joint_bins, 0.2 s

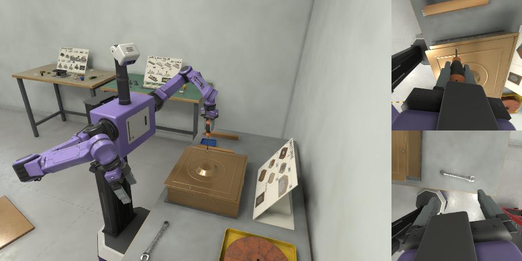R joints 105 108 100 128 -42 -109 32, 378 -408 275, 34 16 -93, 42 -91 0, 94. L joints 148 56 44 116 -32 -100 156, 439 257 255, 2 2 -100, 98 -19 1, 30. Torso joints 741. Base. Camera 900 -983 941, -35 81 -47, 91 42 3

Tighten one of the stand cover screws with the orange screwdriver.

128 128 128 128 128 127 128 255 122 131 134 128 125 126 108 0 127 128 128 128
